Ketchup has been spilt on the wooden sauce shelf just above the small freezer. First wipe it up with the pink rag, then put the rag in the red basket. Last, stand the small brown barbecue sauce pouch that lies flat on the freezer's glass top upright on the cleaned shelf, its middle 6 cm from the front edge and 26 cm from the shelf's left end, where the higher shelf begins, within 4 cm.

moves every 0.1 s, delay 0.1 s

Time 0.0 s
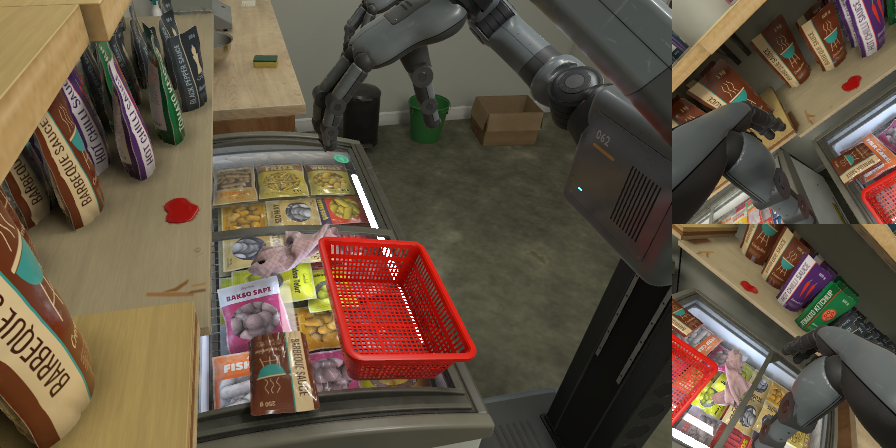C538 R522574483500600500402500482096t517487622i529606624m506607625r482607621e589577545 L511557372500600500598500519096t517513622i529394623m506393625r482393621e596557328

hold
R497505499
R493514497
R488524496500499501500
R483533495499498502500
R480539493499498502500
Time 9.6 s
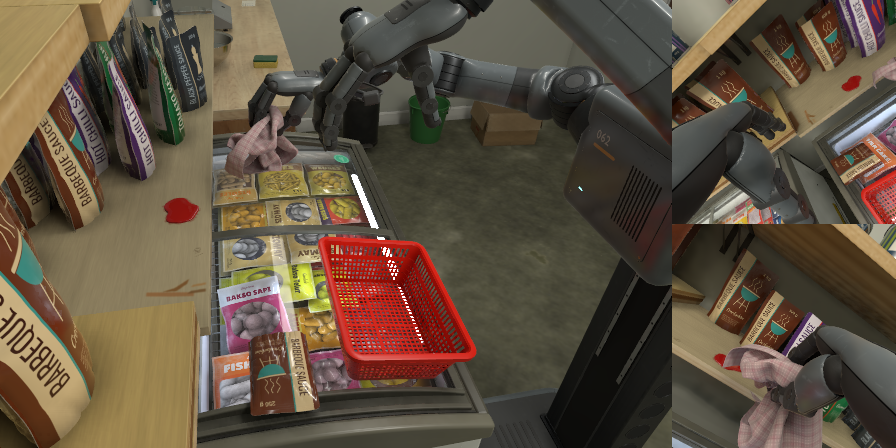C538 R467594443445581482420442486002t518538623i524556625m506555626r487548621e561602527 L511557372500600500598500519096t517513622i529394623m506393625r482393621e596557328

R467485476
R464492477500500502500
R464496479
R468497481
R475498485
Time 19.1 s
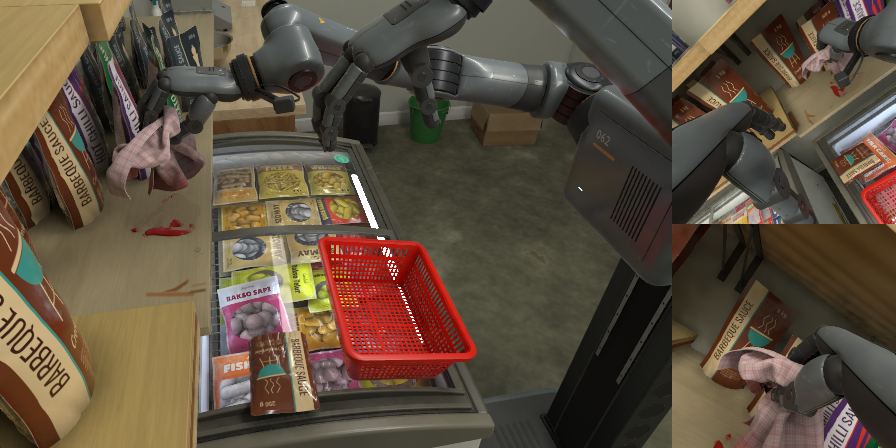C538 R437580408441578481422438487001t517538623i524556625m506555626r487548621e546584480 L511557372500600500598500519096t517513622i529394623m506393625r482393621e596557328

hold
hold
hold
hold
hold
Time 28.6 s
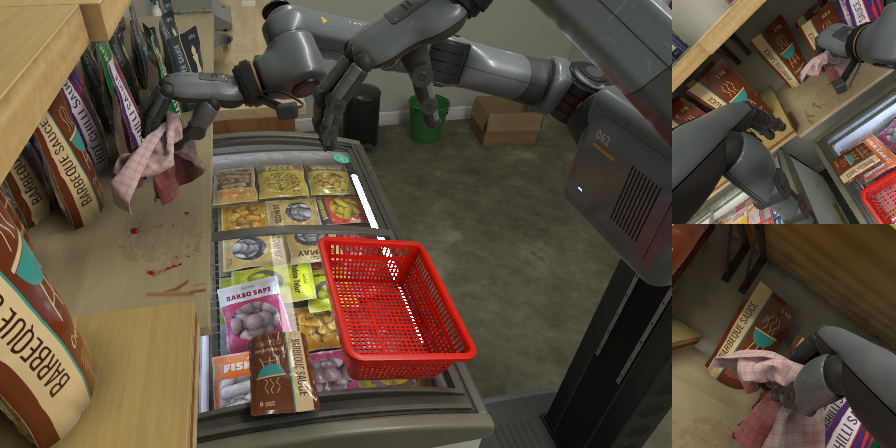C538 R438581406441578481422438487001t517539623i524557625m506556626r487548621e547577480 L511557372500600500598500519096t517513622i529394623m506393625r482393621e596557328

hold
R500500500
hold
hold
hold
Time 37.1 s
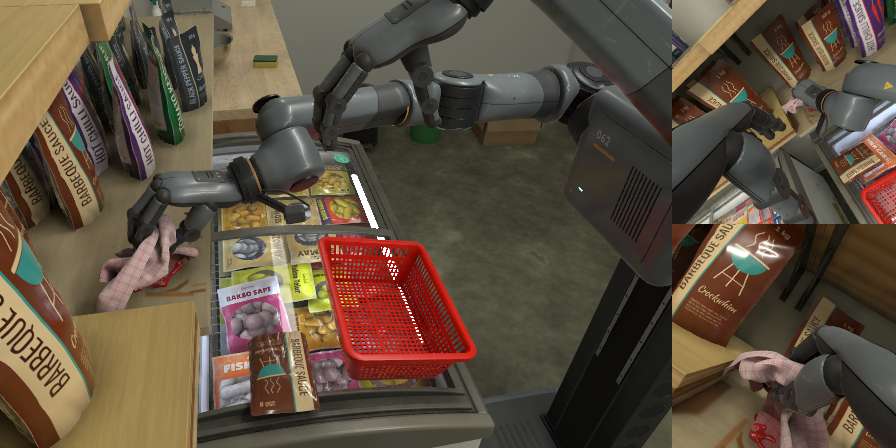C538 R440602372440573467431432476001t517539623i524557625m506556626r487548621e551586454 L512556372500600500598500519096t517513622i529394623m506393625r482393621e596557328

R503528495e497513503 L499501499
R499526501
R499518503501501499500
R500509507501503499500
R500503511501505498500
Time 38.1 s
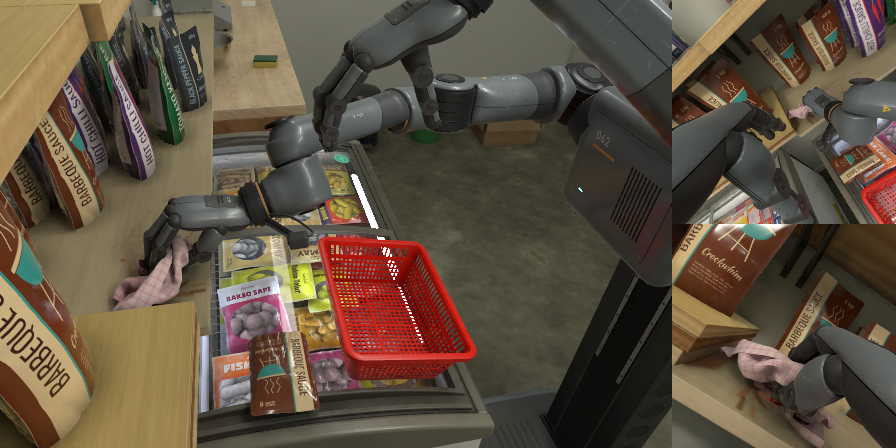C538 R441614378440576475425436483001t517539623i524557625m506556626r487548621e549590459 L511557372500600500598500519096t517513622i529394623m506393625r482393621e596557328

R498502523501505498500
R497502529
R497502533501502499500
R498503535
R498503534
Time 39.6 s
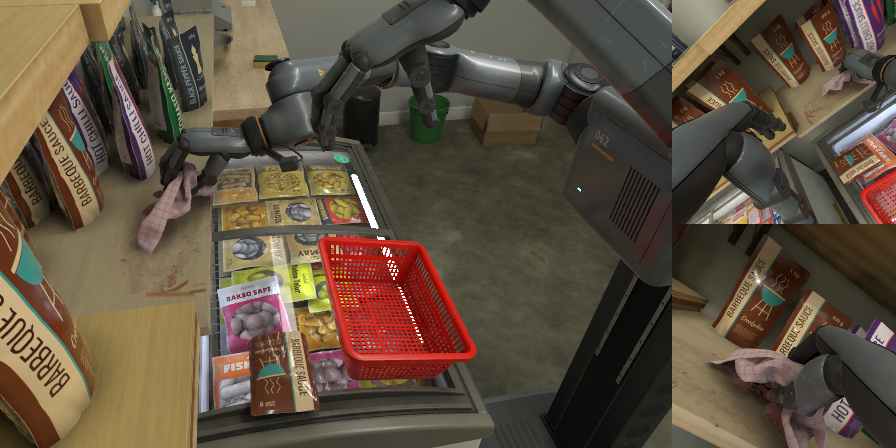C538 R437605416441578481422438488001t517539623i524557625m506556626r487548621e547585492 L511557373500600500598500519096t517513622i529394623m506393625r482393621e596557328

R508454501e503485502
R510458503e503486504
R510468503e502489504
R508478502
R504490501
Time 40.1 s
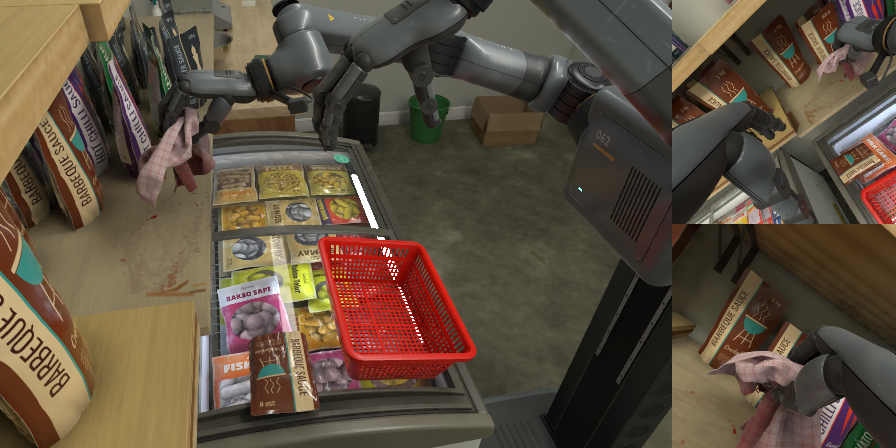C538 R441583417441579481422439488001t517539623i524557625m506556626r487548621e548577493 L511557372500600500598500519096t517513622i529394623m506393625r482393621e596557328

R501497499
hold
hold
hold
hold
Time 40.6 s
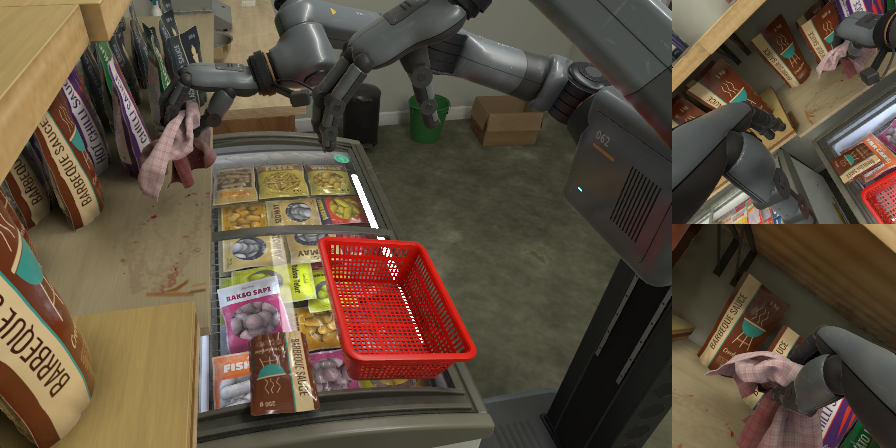C538 R442582416441578481422439488001t517539623i524557625m506556626r487548621e549576493 L511557372500600500598500519096t517513622i529394623m506393625r482393621e596557328

hold
hold
hold
hold
hold
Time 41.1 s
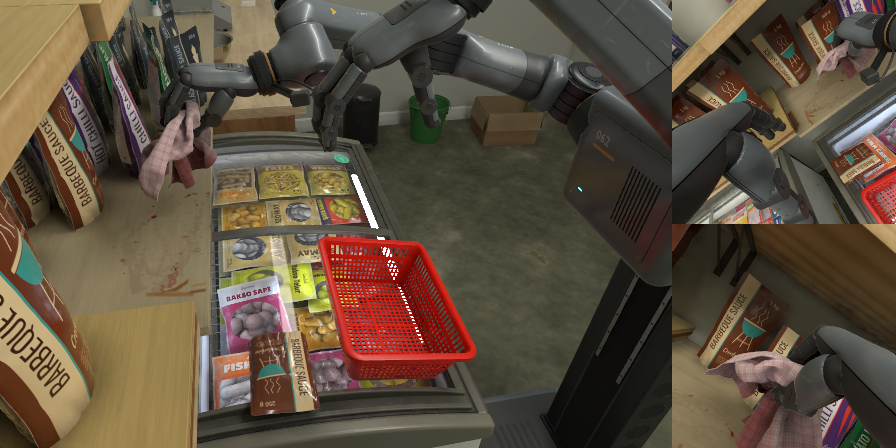C538 R442582416441578481422438488001t517539623i524557625m506556626r487548621e549576493 L511557372500600500598500519096t517513622i529394623m506393625r482393621e596557328

hold
hold
hold
hold
hold
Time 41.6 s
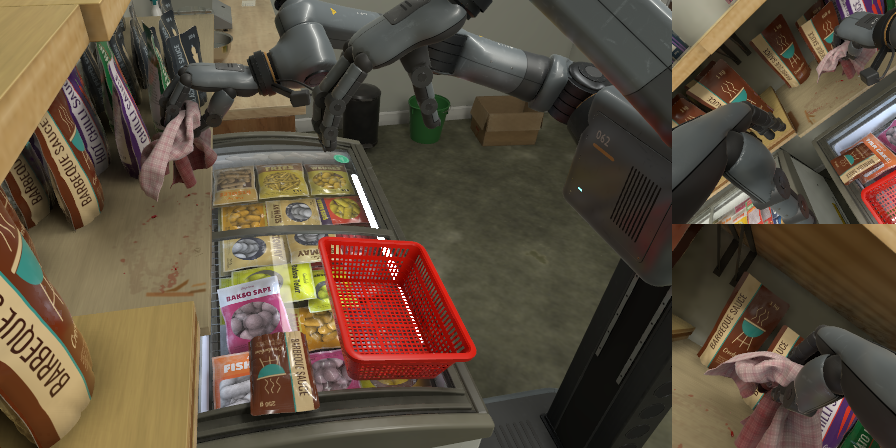C538 R442582417441578481422438488001t517539623i524557625m506556626r487548621e549576493 L511557372500600500598500519096t517513622i529394623m506393625r482393621e596557328

hold
R497505509
R494512518
R489520529
R486525536
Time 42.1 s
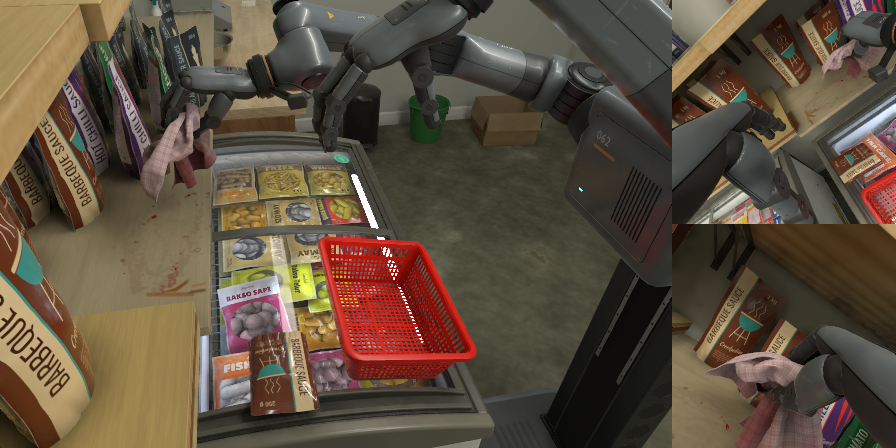C538 R440585421441578481422438487001t517539623i524557625m506556626r487548621e549577496 L511557372500600500598500519096t517513622i529394623m506393625r482393621e596557328

R486531534
R489534526
R494536511
R498535498
R500531489
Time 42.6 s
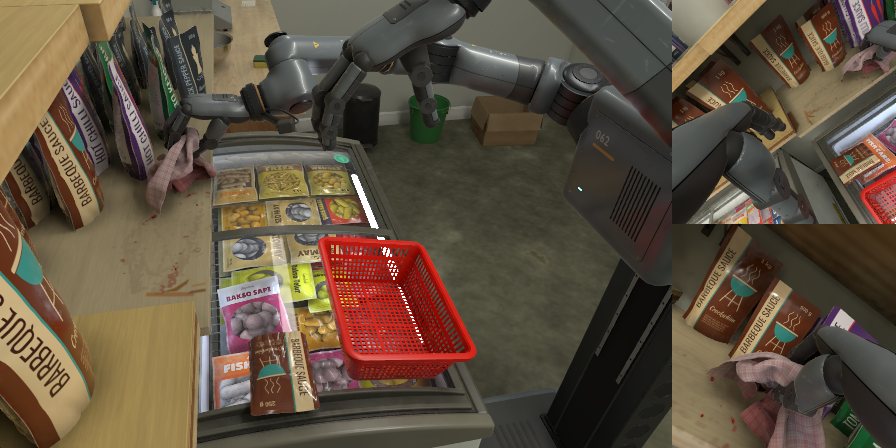C538 R434603435441578481422439488001t517539623i524557625m506556626r487548621e550584504 L511557373500600500598500519096t517513622i529394623m506393625r482393621e596557328

R500526487
R499519485
R497511484
R496505483
R494504482
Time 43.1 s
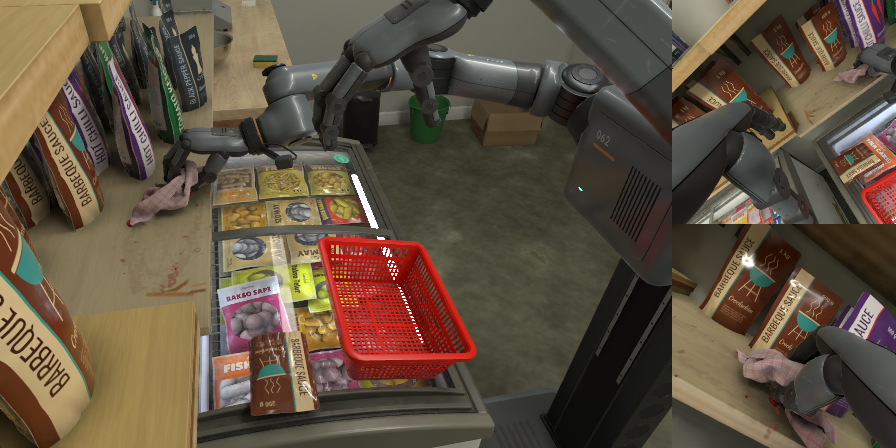C538 R433613427441578481422438488001t517539623i524557625m506556626r487548621e548589499 L512556372500600500598500519096t517513622i529394623m506393625r482393621e596557328

R492504482
R492503482
R492503481
R494503481
R496503481
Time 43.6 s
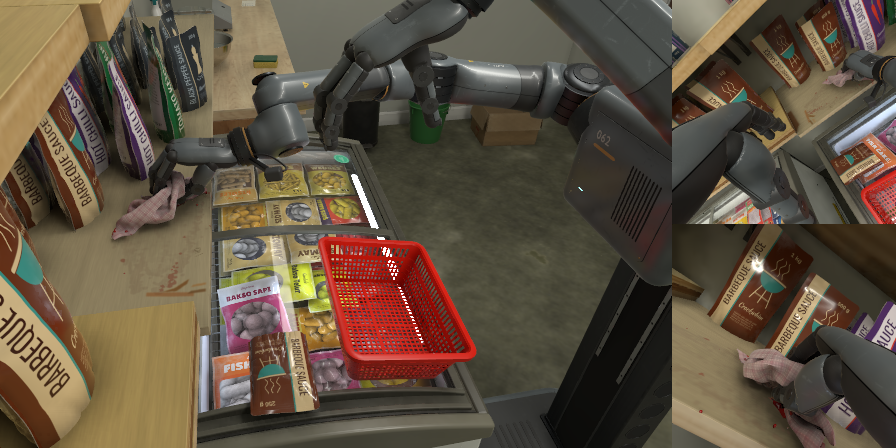C538 R430613418441578481422438488001t517539623i524557625m506556626r487548621e546590488 L512556372500600500598500519096t517513622i529394623m506393625r482393621e596557328

R498503481
R501503480
R503503480
R504503479
R506503478
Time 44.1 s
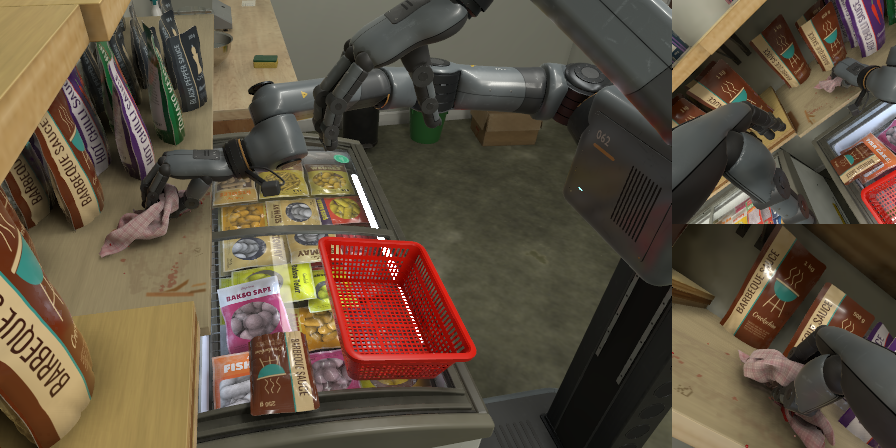C538 R430613408441578481422438488001t517539623i524557625m506556626r487548621e545589478 L512556372500600500598500519096t517513622i529394623m506393625r482393621e596557328

R509503475
R511503473
R513503472
R515503471
R515503470
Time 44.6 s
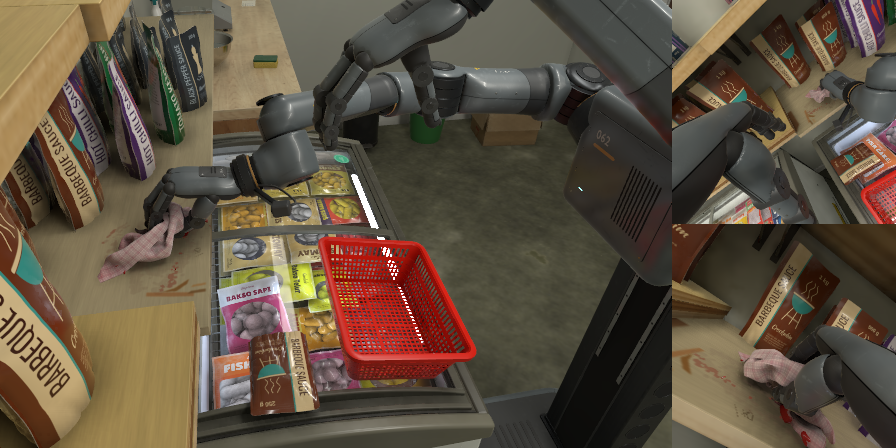C538 R436613395441578481422438488001t517539623i524557625m506556626r487548621e546588471 L512556372500600500598500519096t517513622i529394623m506393625r482393621e596557328

R514503471500499500500
R511503474500497501500
R508503475499496501500
R506503477499495501500
R505503478499494502500
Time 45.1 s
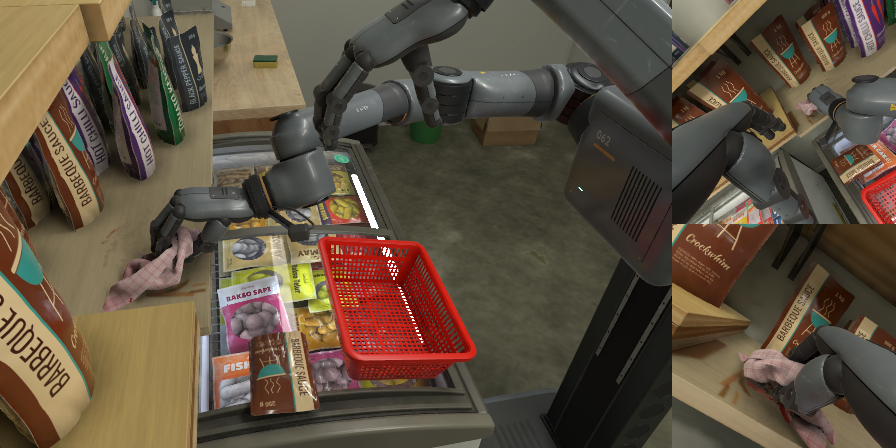C538 R442613381440577478424437485001t517539623i524557625m506556626r487548621e548588463 L512556372500600500598500519096t517513622i529394623m506393625r482393621e596557328

R505502479499494502500
R505502479499494502500
R505501479499494502500
R505498480499495502500
R503483486499497501500
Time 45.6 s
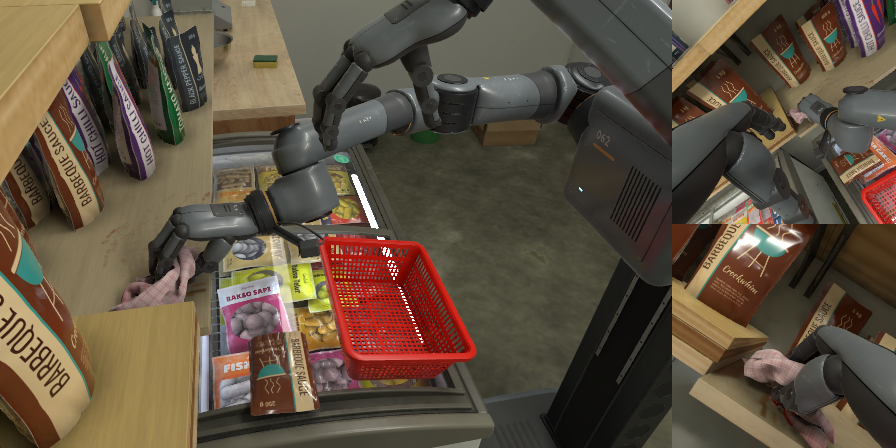C538 R444613370440574470429433478001t517539623i524557625m506556626r487548621e549589457 L511557372500600500598500519096t517513622i529394623m506393625r482393621e596557328

R501466494
R502456500
R505454504
R510455507
R514459509500499500500 L500500500
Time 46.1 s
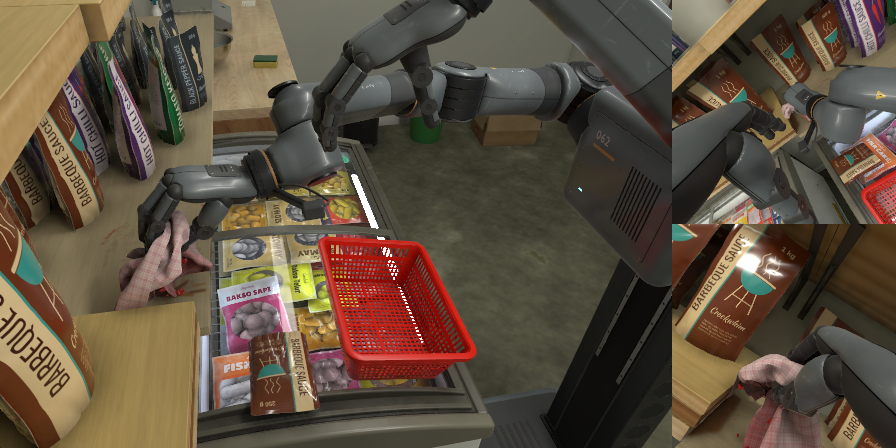C538 R446594368440574469429433477001t517539623i524557625m506556626r487548621e551582455 L511557372500600500598500519096t517513622i529394623m506393625r482393621e596557328

R514469508e496490522
R511479507
R505491504
R501497500
hold
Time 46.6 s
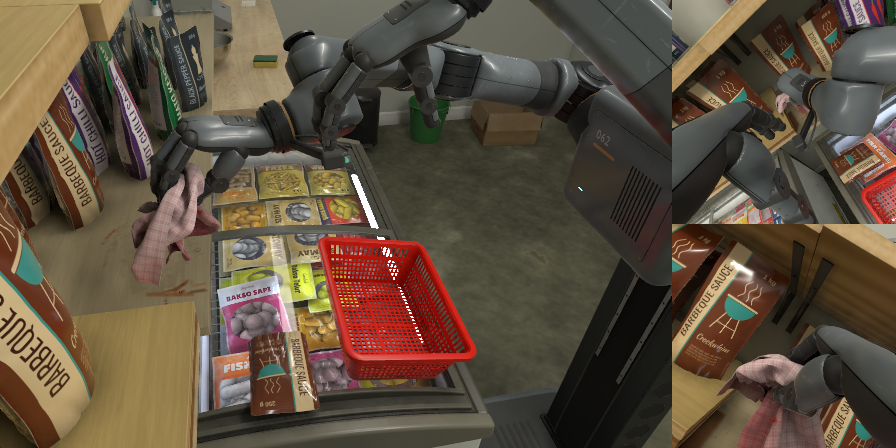C538 R452581372440574468430433477001t517539623i524557625m506556626r487548621e549577464 L511557372500600500598500519096t517513622i529394623m506393625r482393621e596557328

hold
R501500501
R501500501
hold
hold
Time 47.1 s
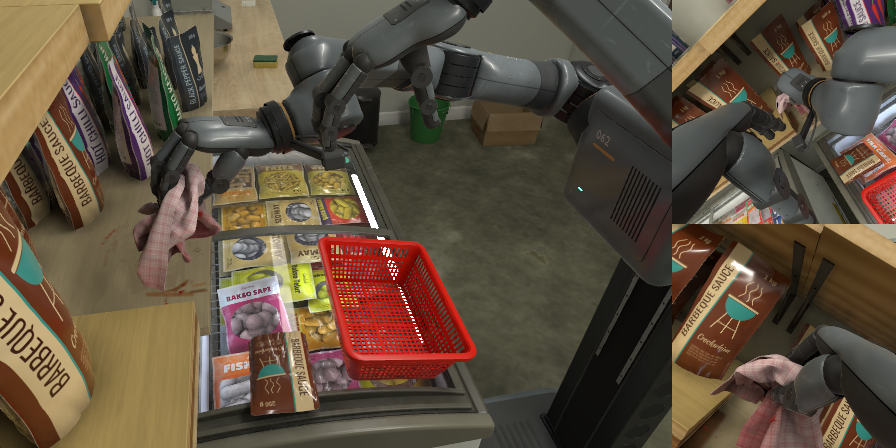C538 R452582372440574468430433477001t517539623i524557625m506556626r487548621e549577464 L511557372500600500598500519096t517513622i529394623m506393625r482393621e596557328

hold
hold
hold
hold
hold
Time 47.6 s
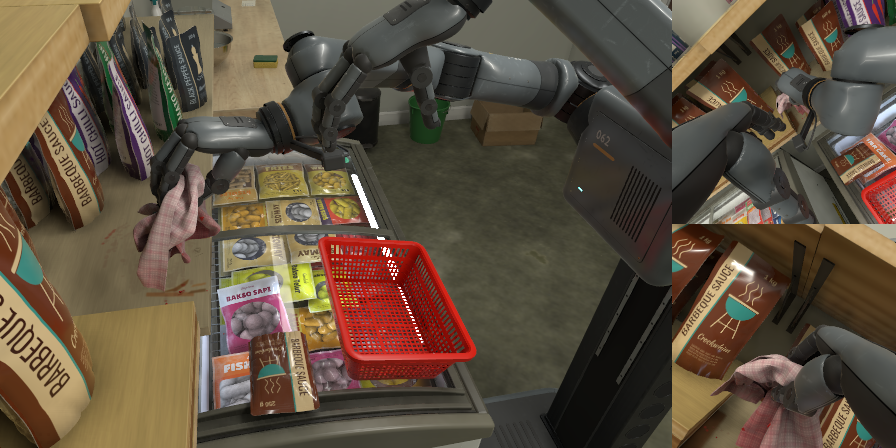C538 R452582371440574468430433477001t517539623i524557625m506556626r487548621e549577464 L511557372500600500598500519096t517513622i529394623m506393625r482393621e596557328

hold
hold
hold
hold
R508501504501501499500
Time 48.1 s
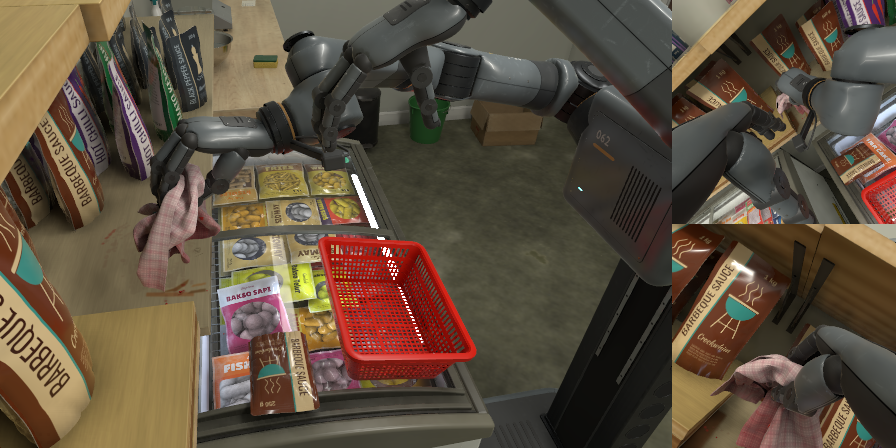C538 R452582371440574468430433477001t517539623i524557625m506556626r487548621e549577464 L511557372500600500598500519096t517513622i529394623m506393625r482393621e596557328

R518503509502502496500
R528505516503503494500
R535508520504504492500
R539511522505504490500
R540514523506503490500
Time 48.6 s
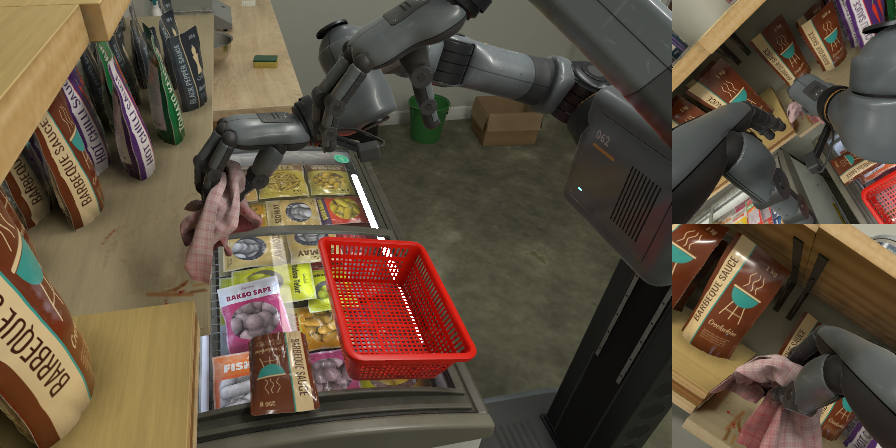C538 R465585379446580475422441478001t517539623i524557625m506556626r487548621e548575475 L511557372500600500598500519096t517513622i529394623m506393625r482393621e596557328

R540517524506503490500
R538520524506502490500
R537523524505501490500
R535525525505500490500
R533527526505499490500
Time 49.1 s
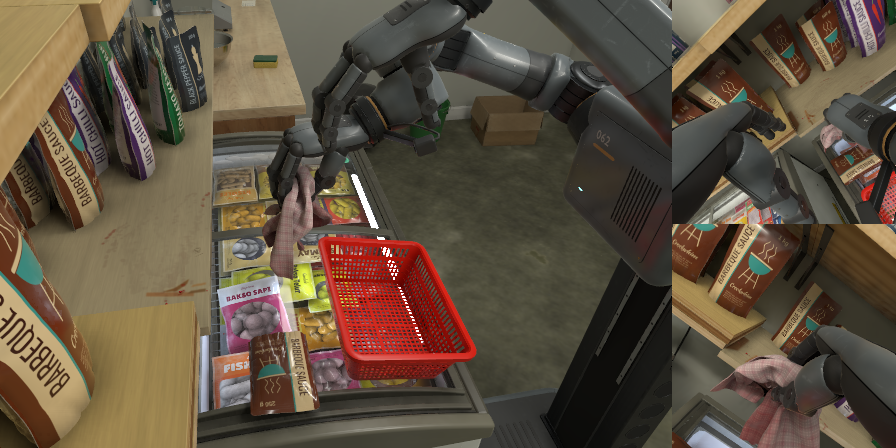C538 R486596392460590484413457476001t517539623i524557625m506556626r487548621e549573491 L511557372500600500598500519096t517513622i529394623m506393625r482393621e596557328

R531529525504499490500
R530532525504498491500
R529532525504498491500
R528532524504498491500
R527533522503497492500
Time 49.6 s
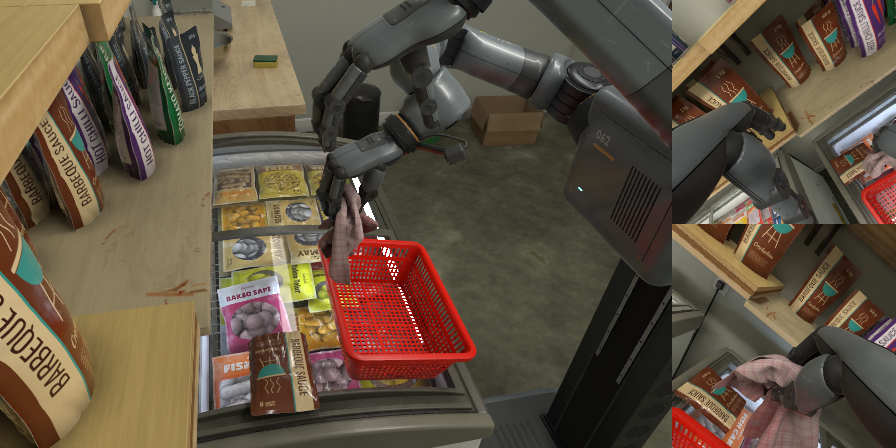C538 R503613406475596490408473471001t517539623i524557625m506556626r487548621e552576506 L511557372500600500598500519096t517513622i529394623m506393625r482393621e596557328

R525535520503498493500
R522536517503499494500
R519536513502499496500
R517536510501499497500
R514537507501499497500
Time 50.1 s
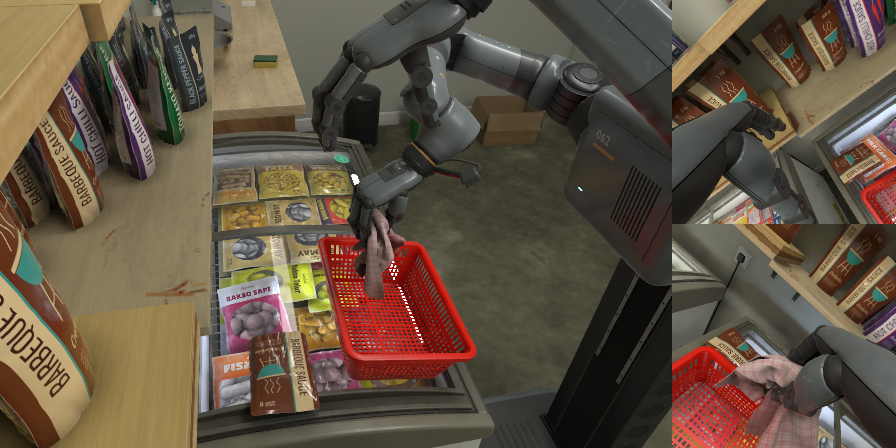C538 R516632416485599494407484467001t517539623i524556625m506555626r487548621e555581516 L511557372500600500598500519096t517513622i529394623m506393625r482393621e596557328

R512536505
R511537503
R509536501
R508536501
R509534501500500499500
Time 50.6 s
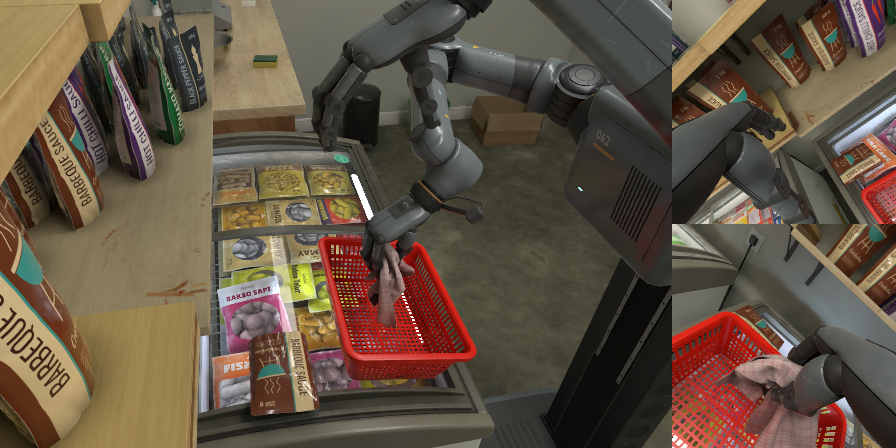C538 R522653418487599494407486467001t517539623i524556625m506555626r487548621e555589517 L511557372500600500598500519096t517513622i529394623m506393625r482393621e596557328

R507528501
R505519501
R503510500
hold
hold
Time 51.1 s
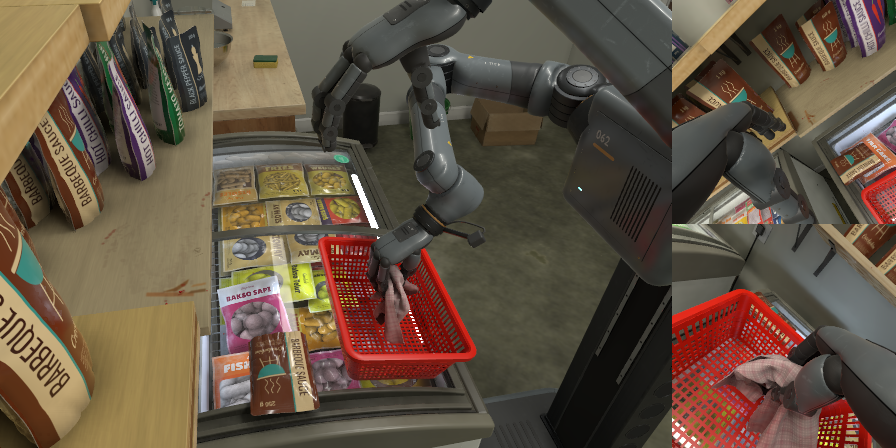C538 R525664418487599494407486466001t517539623i524556625m506555626r487548621e554595516 L511557372500600500598500519096t517513622i529394623m506393625r482393621e596557328

hold
hold
hold
Rt504534483i498480491m500486493
Rt502525490i499491496m500490495r500501500
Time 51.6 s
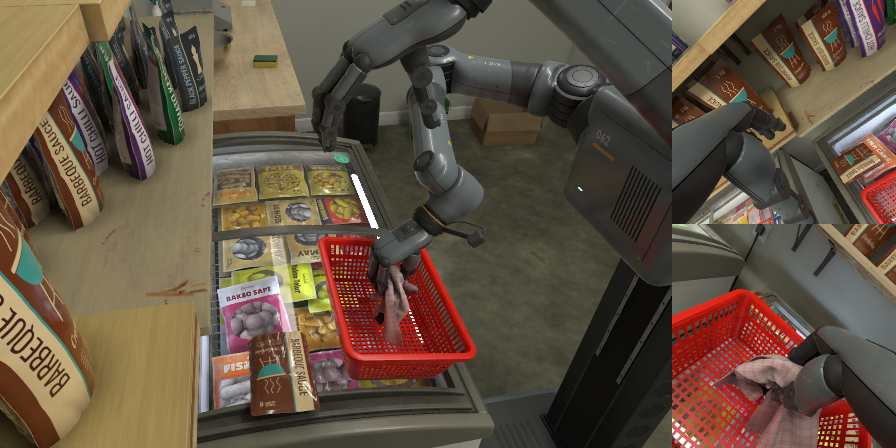C538 R525664418487599495407486466001t517539623i524556625m506555626r487548621e554595516 L511557372500600500598500519096t517513622i529394623m506393625r482393621e596557328

Rt499494503i502523501m500514501r499515503
Rt498452499i506557492m500547497r496543503
Rt500433490i506564485m500568486r494563494
Rt501439486i505552481m500559482r494567480
Rt501463484m500534484
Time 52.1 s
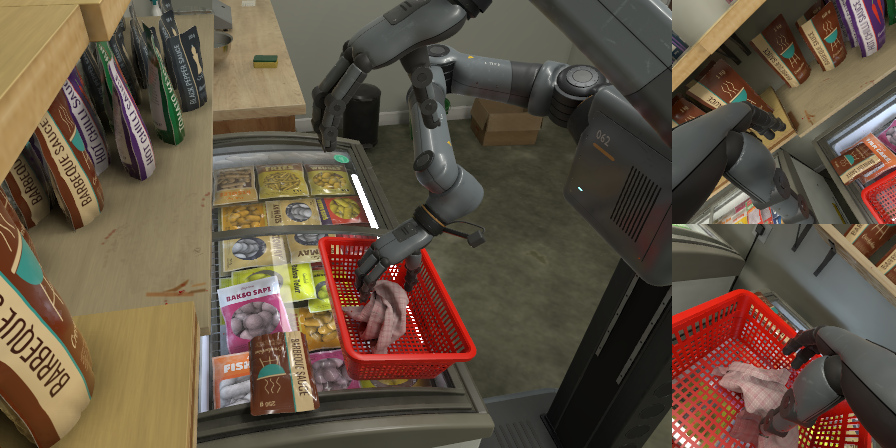C538 R525664418488599495407486466096t516491623i530613617m506608621r483597622e554595516 L511557372500600500598500519096t517513622i529394623m506393625r482393621e596557328

Rt500481488i501510493
Rt499487490m500505496r499507494
hold
Ri500500499
Rt500502502i500497502m500498501r500499501
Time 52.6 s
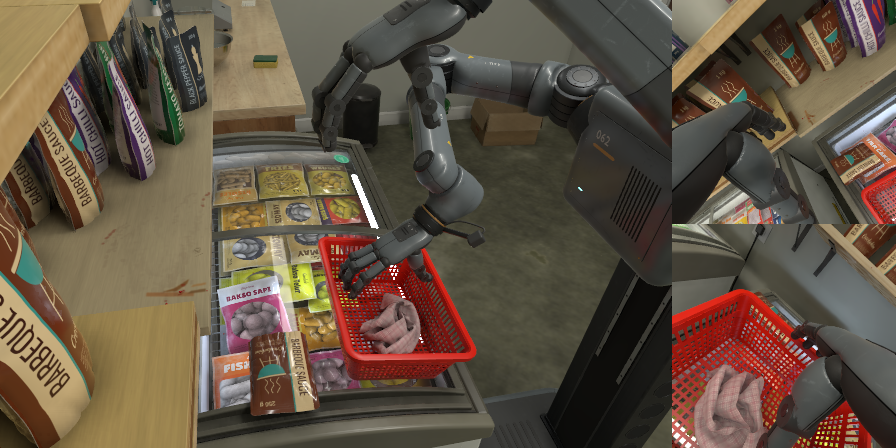C538 R525664418488599495407486466096t517464607i532630607m506631608r480631604e554595516 L511557372500600500598500519096t517513622i529394623m506393625r482393621e596557328

R498493500t500509508i499494505m500493506r501494506
R496483500t500509508i499491507m500490508r501490509
R490472497t500506505i500496503m500496503r501493506
R485464493t500499497i500500501m500499500r500497502
R476464485500502499500t500500501i500497503m500498502r500498501
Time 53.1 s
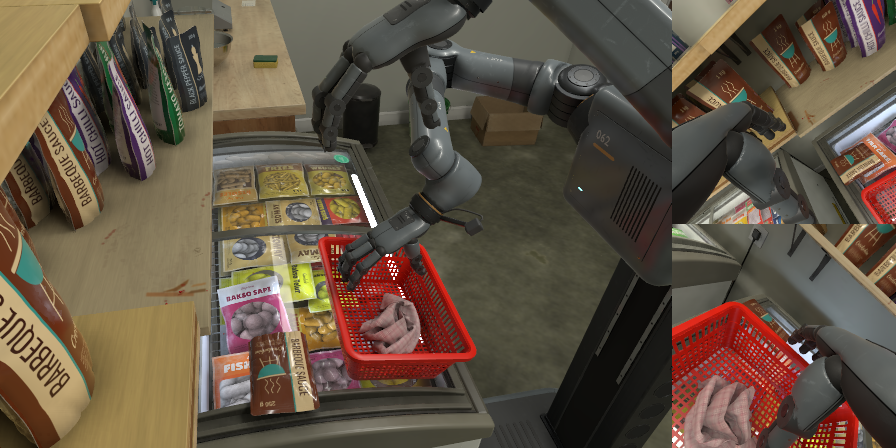C538 R521655417488599495407486467096t517472614i531622612m506623614r480622612e554592516 L511557372500600500598500519096t517513622i529394623m506393625r482393621e596557328

R468472478500503498500t500506504i500497502m500497502
R462484471499504497500t500499500i500498501m500501500r500499500
R460496468499504497500t500500499i500499501m500498502r500499501
R459502466499504497500t500506503i500494503m500497501 L500500500
R459505466499505497500t500499499i500499500m500499500r500501500
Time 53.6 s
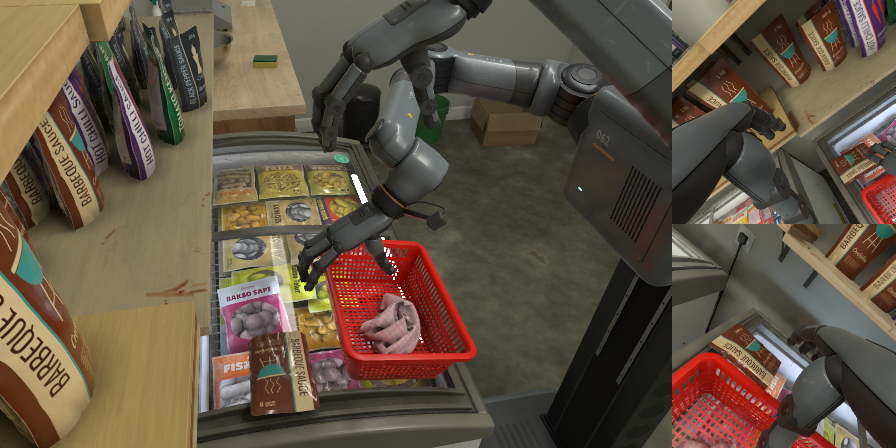C538 R503645403493600494404491472096t517472614i531621614m506622615r481621612e549590503 L511557372500600500598500519096t517513622i529394623m506393625r482393621e596557328

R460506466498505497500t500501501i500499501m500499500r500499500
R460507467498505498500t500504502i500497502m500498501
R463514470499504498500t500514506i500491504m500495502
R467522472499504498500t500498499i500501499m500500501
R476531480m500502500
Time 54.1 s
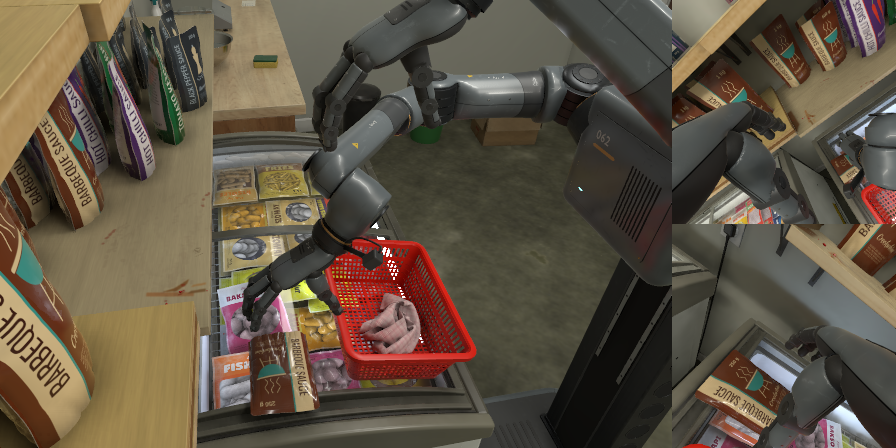C538 R482650386500600493402498481096t517482619i530613618m506617617r481620612e545595477 L511557372500600500598500519096t517513622i529394623m506393625r482393621e596557328

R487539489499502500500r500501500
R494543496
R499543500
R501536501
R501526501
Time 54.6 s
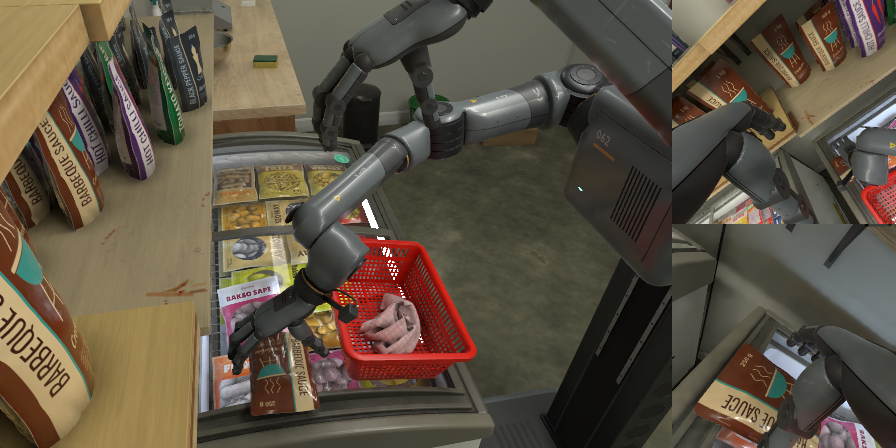C538 R477671381501600493401499483096t517473615i531619615m506620617r481621612e548605463 L511557372500600500598500519096t517513622i529394623m506393625r482393621e596557328

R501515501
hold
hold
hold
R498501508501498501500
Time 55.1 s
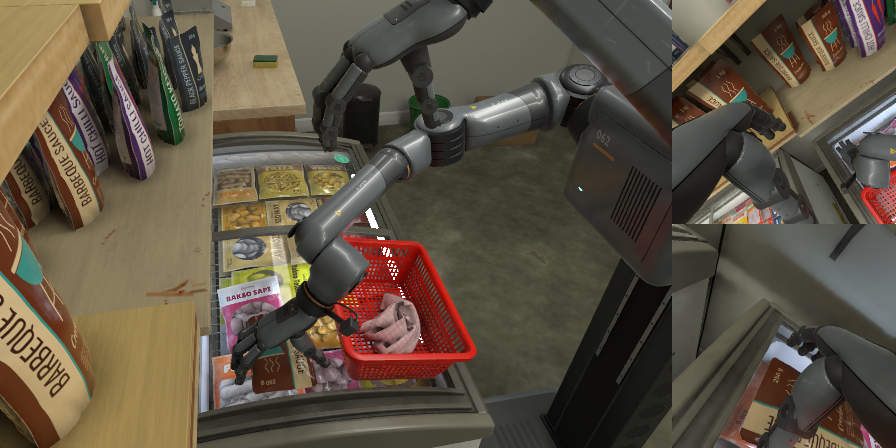C538 R477676381500600492401499483096t517473615i531619615m506620617r481621612e549608462 L511557372500600500598500519096t517513622i529394623m506393625r482393621e596557328

R497502515503495501500
R496502521504494501500
R496503523505493501500
R497507520504494501500
R498510514503496501500
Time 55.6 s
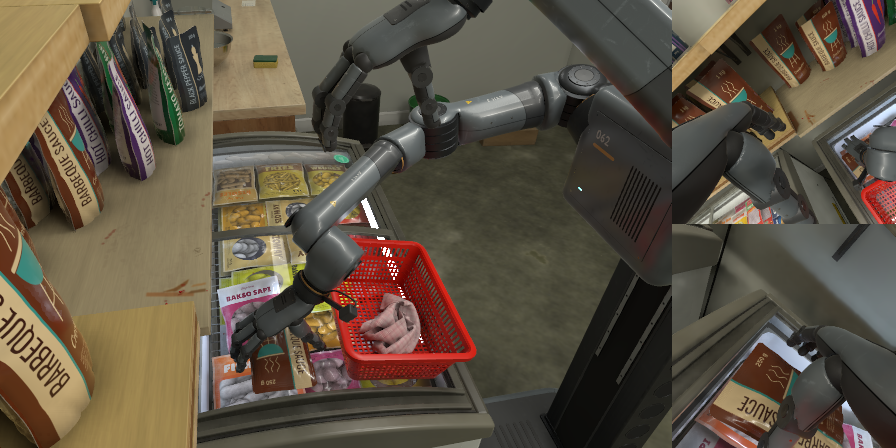C538 R475678391498600499404498474096t517473615i531619615m506620617r481621612e547608469 L511557372500600500598500519096t517513622i529394623m506393625r482393621e596557328

R500512508
R501512504
R501507501
hold
hold
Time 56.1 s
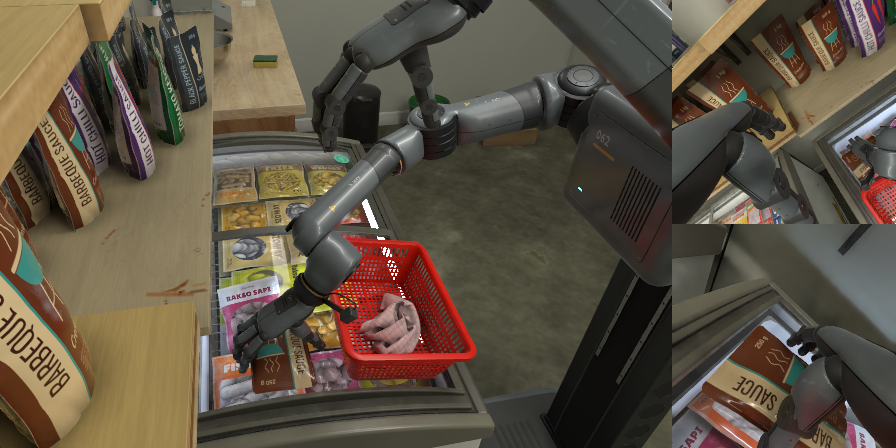C538 R475683394498600501404498471096t517473615i531619615m506620617r481621612e547610472 L511557372500600500598500519096t517513622i529394623m506393625r482393621e596557328

R500500500
R500502500
R500504500
R500505500
R500505500
